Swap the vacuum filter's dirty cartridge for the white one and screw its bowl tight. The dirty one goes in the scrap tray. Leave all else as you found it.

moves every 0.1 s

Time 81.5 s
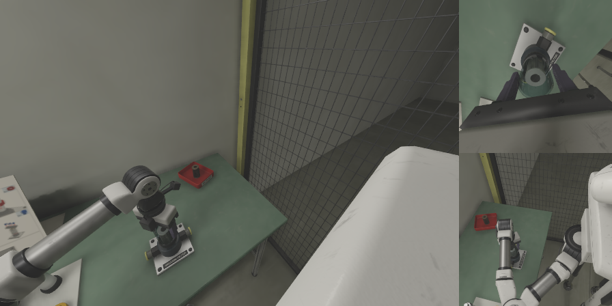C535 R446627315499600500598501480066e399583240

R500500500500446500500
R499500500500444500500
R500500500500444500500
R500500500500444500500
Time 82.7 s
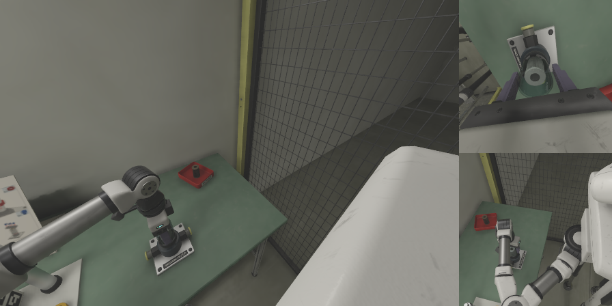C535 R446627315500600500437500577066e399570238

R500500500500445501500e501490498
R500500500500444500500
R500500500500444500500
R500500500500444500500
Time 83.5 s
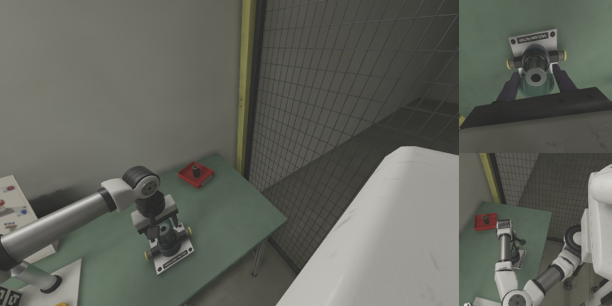C535 R446627315500600500428500431066e402559237

R500500500500467500500
hold
R500500500500498500500
R500500500500500500460
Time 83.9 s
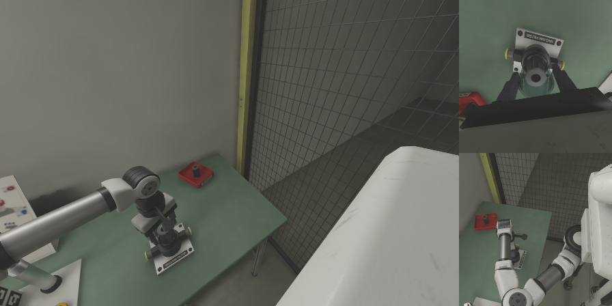C535 R446627315500600500451500413066e402557237

R500500500500500500460
R500500500500500500460
hold
R500500500500500500460
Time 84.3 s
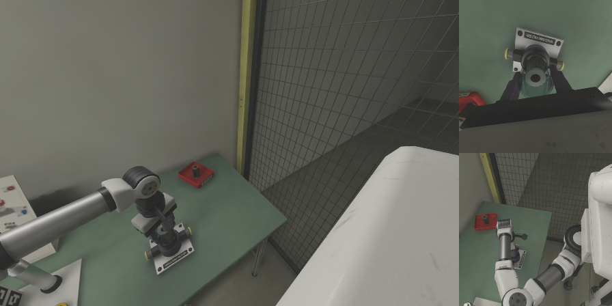C535 R446627315500600500451500413056e402557237

R500500501500500500490
R500500500500500500490
R500500500500500500490
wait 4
R500500501500522500500
R500500501500544500500
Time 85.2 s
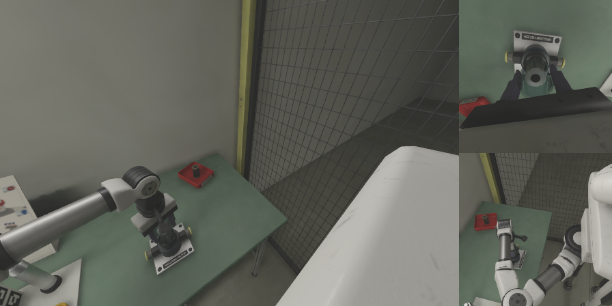C535 R446627315500600500434500425056e402557237

R500500501500553500500
R500500501500554499500
R501500501500554499500
R501500501500554499500
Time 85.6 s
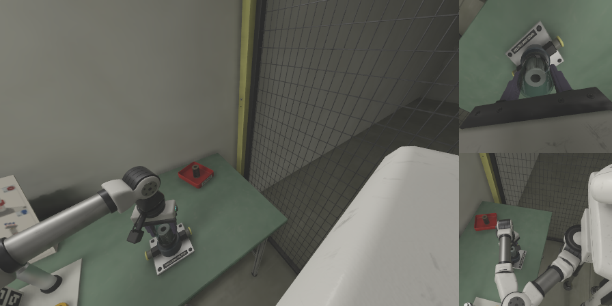C535 R446627315499600500400499494056e401563238

R501500501500554499500
R501500501500554499500e497517502
R501500501500554499500
R501500501500554499500
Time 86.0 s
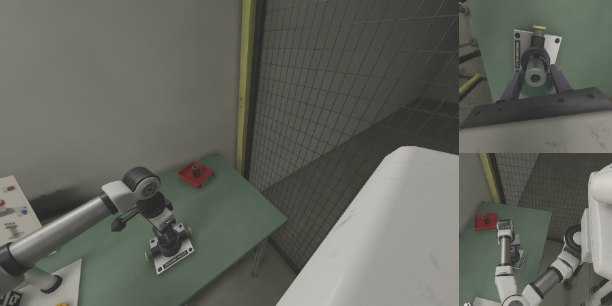C535 R446627315499600500425499566056e400569238

R501500501499554499500
R501500501499554499500
R501500501499554499500
R501500500499554499500
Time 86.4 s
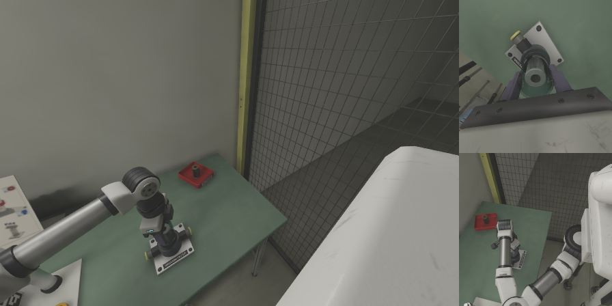C535 R446627315500600501494499600056e399573238

R501500500499554499500
R501500500499554499500e499513503
R501500500499554500500
R501500500499553500500
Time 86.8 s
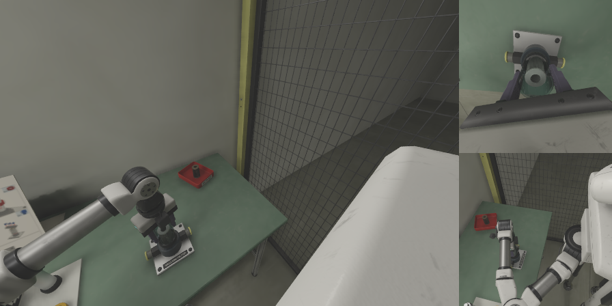C535 R446627315500600501567499575056e399578239

R501500500499546500500
R501500500499537500500
R501500500499528500500
R501499500499522500500
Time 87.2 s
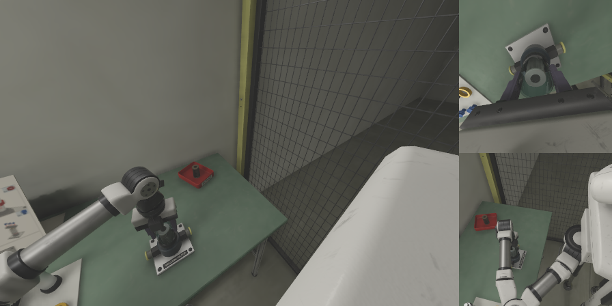C535 R446627315500600501594500534056e399580239

R501499500499517500500
R501500500499514500500
R501500500499509500500
R501499500499506500500
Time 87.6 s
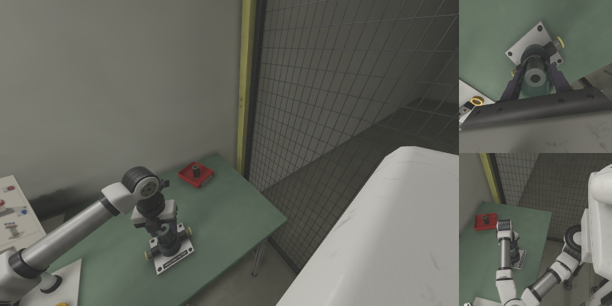C535 R446627315500600500598500518056e399581239

R501499500500504500500
R501499500500504500500
R501499500500504500500
R501499500500503500500
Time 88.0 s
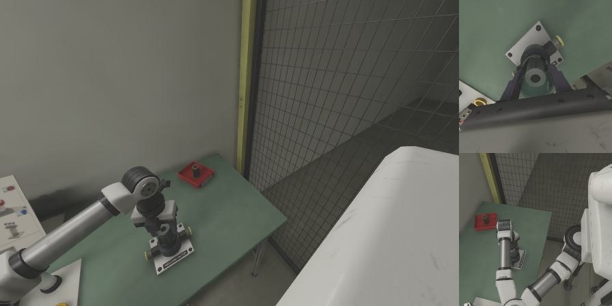C535 R446627315500600500599500514056e399581239

R501499500500503500500
R501499500500504500500
R501499500500504500500
R501499500500504500500
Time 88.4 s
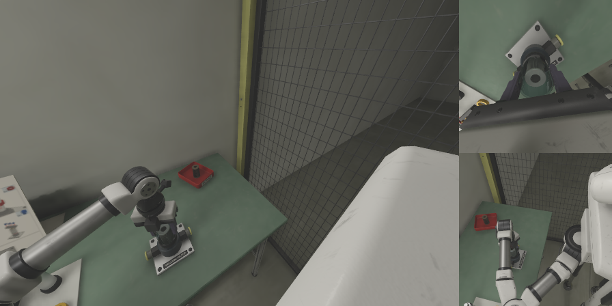C535 R446627315500600500599500511056e399581239

R501499500500504500500
R501499500500504500500
R501499500500506500500
R501499500500508500500
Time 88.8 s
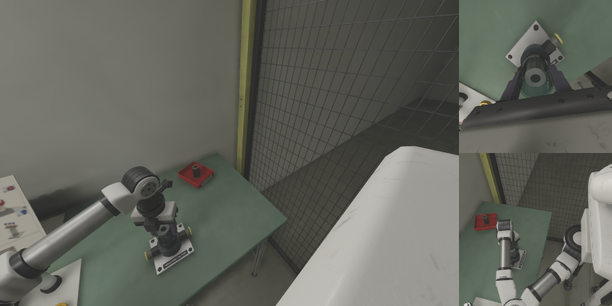C535 R446627315500600500600500505056e399582240

R500500500500499500500
hold
hold
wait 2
R500500501500503500500
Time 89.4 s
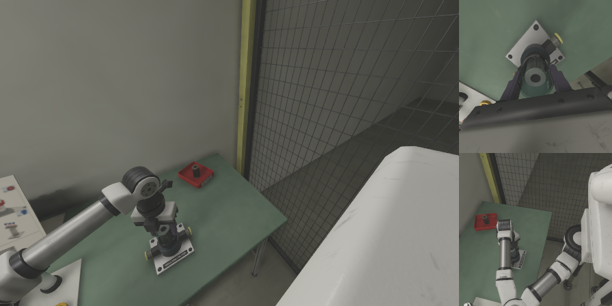C535 R446627315500600500600500506056e399581240

R500500501500505500500
R500500501500505500500
hold
hold
R500500500500500500500
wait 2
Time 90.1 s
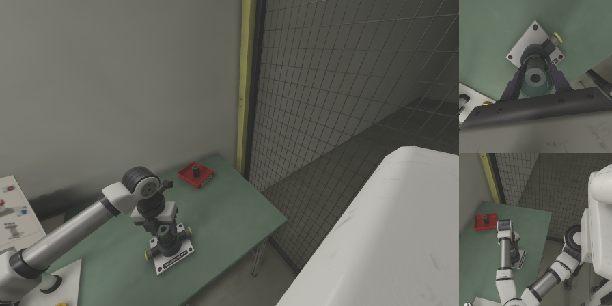C535 R446627315500600500600500504056e399581239

hold
R500500500500500500520
hold
hold
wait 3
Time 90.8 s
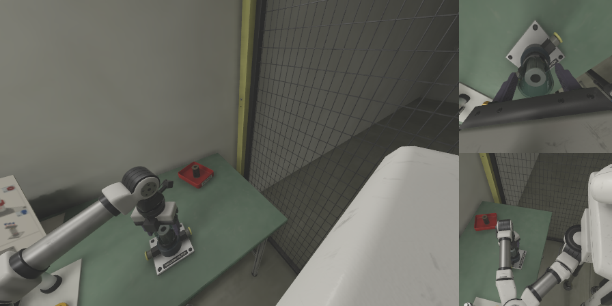C535 R446627315500600500600500504076e399581239

R500499500500500500534
R500491500500502500500
R500479501500503500500e500482500
R500466501e502463498
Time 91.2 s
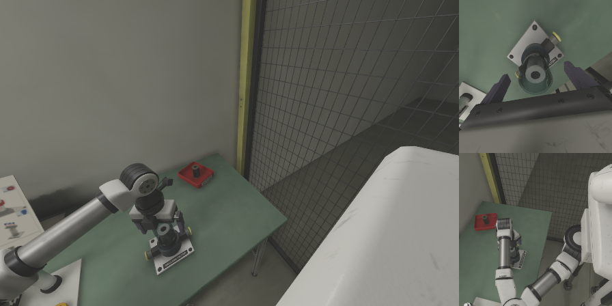C535 R446623315500600500600500501110e399578240

R500456500e503461497
R502452497
R503453495e506469497
R503462494e508465492
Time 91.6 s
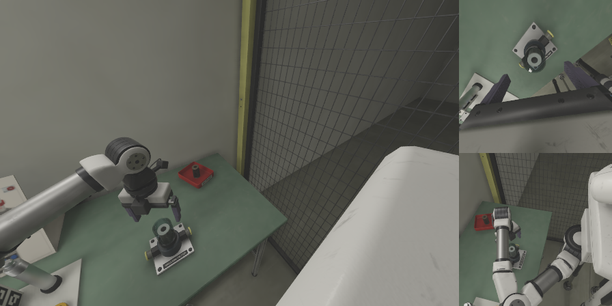C535 R447603314500600500600500501110e401563239

R503473495e507472491
R502485497
hold
hold
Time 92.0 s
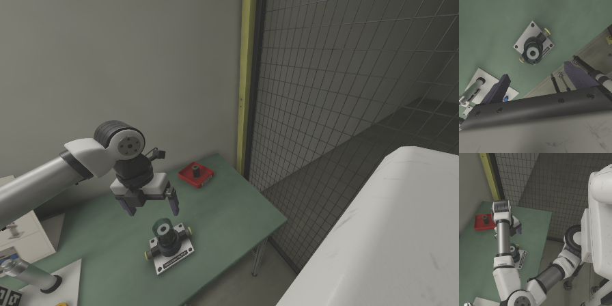C535 R448596312500600500600500501110e403555237

hold
hold
hold
hold
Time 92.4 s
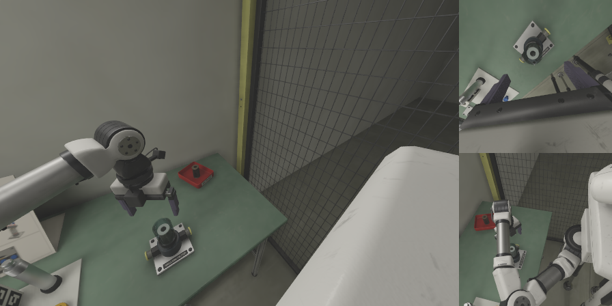C535 R448596312500600500600500501110e403555237

hold
hold
hold
hold
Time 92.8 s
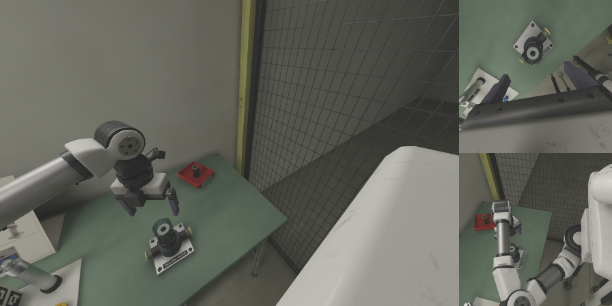C535 R448596312500600500600500501110e403556237

done
